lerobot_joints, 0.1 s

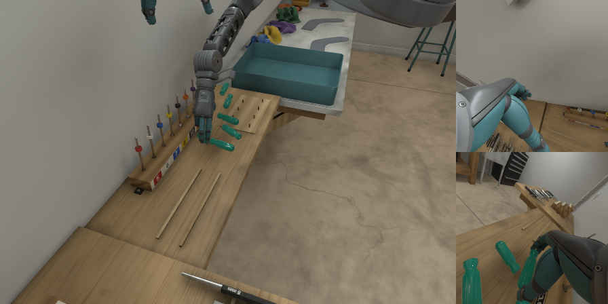R joints 17 51 -56 101 59 -35 -26, 414 -182 59, 4 -2 -100, 49 87 0, 85, tips 15 -2 124, 24 98 125, 6 99 125, -10 43 56. L joints 91 23 -78 108 58 -96 79, 514 -7 492, 0 0 -100, -100 0 0, 96, tips 15 12 123, 21 -106 124, 4 -106 125, -13 -107 122. Torso joints 687. Base. Camera 669 602 667, -30 -70 -65, -92 39 0
{"right_j1.pos": 17.1, "right_j2.pos": 51.5, "right_j3.pos": -56.1, "right_j4.pos": 101.0, "right_j5.pos": 58.5, "right_j6.pos": -34.9, "right_j7.pos": -26.4, "right_grip.pos": 89, "right_thumb_x.pos": 15.2, "right_thumb_y.pos": -1.9, "right_thumb_z.pos": 124.1, "right_index_x.pos": 23.8, "right_index_y.pos": 98.4, "right_index_z.pos": 125.2, "right_middle_x.pos": 6.4, "right_middle_y.pos": 98.6, "right_middle_z.pos": 125.0, "right_ring_x.pos": -10.2, "right_ring_y.pos": 42.6, "right_ring_z.pos": 56.0, "left_j1.pos": 91.3, "left_j2.pos": 23.1, "left_j3.pos": -77.9, "left_j4.pos": 107.6, "left_j5.pos": 57.9, "left_j6.pos": -96.4, "left_j7.pos": 79.1, "left_grip.pos": 100, "left_thumb_x.pos": 15.1, "left_thumb_y.pos": 12.0, "left_thumb_z.pos": 123.1, "left_index_x.pos": 21.1, "left_index_y.pos": -105.7, "left_index_z.pos": 124.2, "left_middle_x.pos": 4.0, "left_middle_y.pos": -106.3, "left_middle_z.pos": 125.3, "left_ring_x.pos": -12.5, "left_ring_y.pos": -106.9, "left_ring_z.pos": 121.6, "t1.pos": 686.9, "forward.pos": 0.0, "left.pos": 0.0, "turn_left.pos": 0.0}

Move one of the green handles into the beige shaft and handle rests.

{"right_j1.pos": 20.9, "right_j2.pos": 45.4, "right_j3.pos": -58.0, "right_j4.pos": 94.9, "right_j5.pos": 61.6, "right_j6.pos": -37.5, "right_j7.pos": -30.9, "right_grip.pos": 73, "right_thumb_x.pos": 15.3, "right_thumb_y.pos": 11.8, "right_thumb_z.pos": 124.9, "right_index_x.pos": 23.5, "right_index_y.pos": 91.4, "right_index_z.pos": 126.3, "right_middle_x.pos": 6.2, "right_middle_y.pos": 93.5, "right_middle_z.pos": 125.2, "right_ring_x.pos": -10.2, "right_ring_y.pos": 42.2, "right_ring_z.pos": 56.4, "left_j1.pos": 91.3, "left_j2.pos": 23.1, "left_j3.pos": -77.9, "left_j4.pos": 107.6, "left_j5.pos": 57.9, "left_j6.pos": -96.4, "left_j7.pos": 79.1, "left_grip.pos": 100, "left_thumb_x.pos": 15.1, "left_thumb_y.pos": 12.0, "left_thumb_z.pos": 123.1, "left_index_x.pos": 21.1, "left_index_y.pos": -105.7, "left_index_z.pos": 124.2, "left_middle_x.pos": 4.0, "left_middle_y.pos": -106.3, "left_middle_z.pos": 125.3, "left_ring_x.pos": -12.5, "left_ring_y.pos": -106.9, "left_ring_z.pos": 121.6, "t1.pos": 687.0, "forward.pos": 0.2, "left.pos": 0.1, "turn_left.pos": 0.0}
